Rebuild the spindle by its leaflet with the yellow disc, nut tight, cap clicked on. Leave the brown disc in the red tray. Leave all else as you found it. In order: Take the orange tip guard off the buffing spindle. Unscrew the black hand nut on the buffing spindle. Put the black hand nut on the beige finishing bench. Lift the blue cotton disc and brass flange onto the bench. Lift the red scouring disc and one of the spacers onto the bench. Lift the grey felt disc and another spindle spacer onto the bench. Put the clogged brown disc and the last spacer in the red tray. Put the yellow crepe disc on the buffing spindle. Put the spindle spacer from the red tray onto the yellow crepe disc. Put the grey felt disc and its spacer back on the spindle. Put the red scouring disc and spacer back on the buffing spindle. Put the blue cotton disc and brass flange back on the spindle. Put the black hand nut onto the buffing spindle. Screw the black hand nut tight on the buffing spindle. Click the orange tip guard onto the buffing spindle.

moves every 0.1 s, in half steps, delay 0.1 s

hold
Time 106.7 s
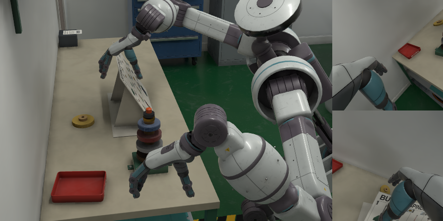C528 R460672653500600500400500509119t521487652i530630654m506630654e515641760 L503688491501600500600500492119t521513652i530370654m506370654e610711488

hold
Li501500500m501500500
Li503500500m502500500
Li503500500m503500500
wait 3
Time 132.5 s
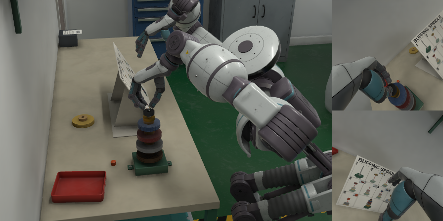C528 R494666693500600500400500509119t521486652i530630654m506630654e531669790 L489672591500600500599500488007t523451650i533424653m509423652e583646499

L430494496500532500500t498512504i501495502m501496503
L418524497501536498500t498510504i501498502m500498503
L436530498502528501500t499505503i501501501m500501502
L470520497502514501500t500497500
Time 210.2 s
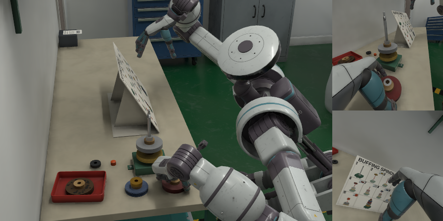C528 R494666693500600500400500509119t521486652i530630654m506630654e531669790 L511733560524591535582500443054t521493653i521390655m509446589e611733484

Lm500500496
Lm500500496
hold
Lm500500496
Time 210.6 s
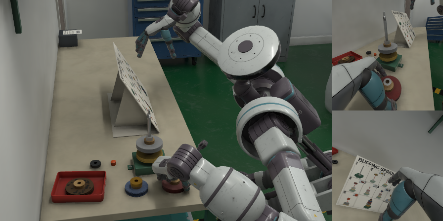C528 R494666693500600500400500509119t521486652i530630654m506630654e531669790 L511733560524591535582500443054t521492653i521390655m509446583e611733484

hold
hold
L499476502m500498498
L497450503
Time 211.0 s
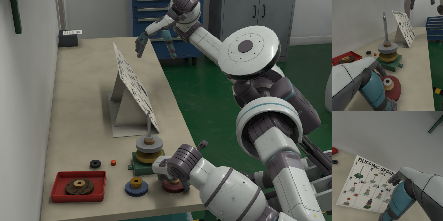C528 R494666693500600500400500509119t521486652i530630654m506630654e531669790 L511733560524591535582500443054t521492653i521390655m509446580e611733484

L493418508
L489398516
L485386523
L484386527
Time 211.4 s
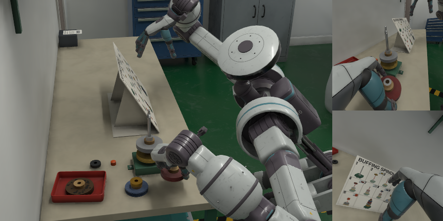C528 R494666693500600500400500509119t521486652i530630654m506630654e531669790 L510719562524591535582500443055t521492653i521390655m509444578e603728483

L483386528
L481386528
L481386530500500500500
L478388533
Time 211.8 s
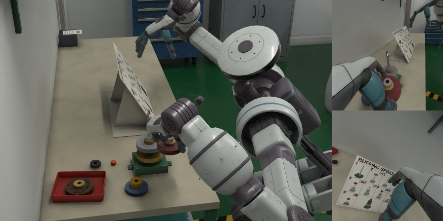C528 R494666693500600500400500509119t521486652i530630654m506630654e531669790 L506695568524591535582500443055t521492653i521390655m509444578e589713481

L471396543
L459408555
L444440569e433418522
L436472577
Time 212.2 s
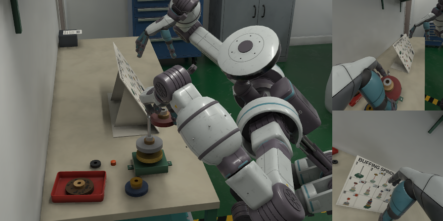C528 R494666693500600500400500509119t521486652i530630654m506630654e531669790 L500674576524591535582500442055t521492653i521390655m509444578e576694484

L441502566
L459512548
L479512523
hold
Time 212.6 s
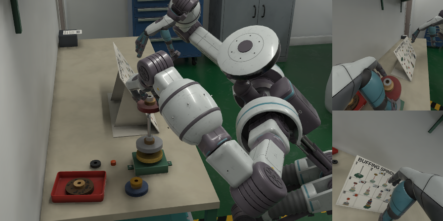C528 R494666694500600500400500509119t521486652i530630654m506630654e531669790 L489671589525591534582499442055t521492653i521390655m509444578e565683488

hold
hold
hold
L502508501
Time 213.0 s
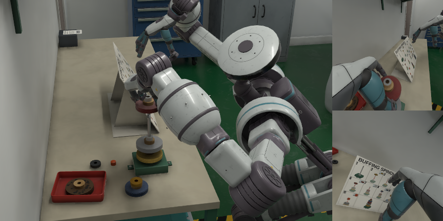C528 R494666693500600500400500509119t521486652i530630654m506630654e531669790 L488672590524591535582500443055t521492653i521390655m509444578e565683488

L504516501
L502524499
L501526498
L500526500
